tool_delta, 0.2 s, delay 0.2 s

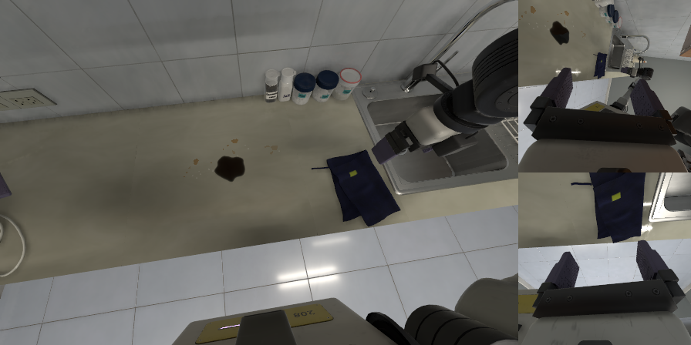R 298 313 176, 0 100 0, 97 0 26, 94. L -297 157 66, 63 50 59, 56 -82 10, 94. Base. Camera 1432, 0 93 36, 100 0 0

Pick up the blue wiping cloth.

R500499500 L500499499500500500500 B500469500
